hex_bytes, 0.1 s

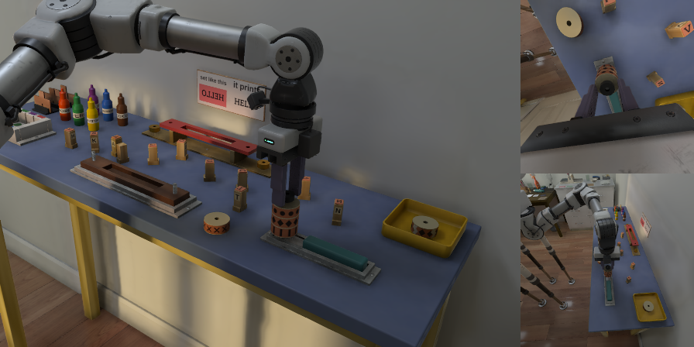R 61 382 710, 1 100 0, 61 -1 79, 37. Camera 475, 2 44 90, 100 -5 0

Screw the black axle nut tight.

800800800800800800CDE
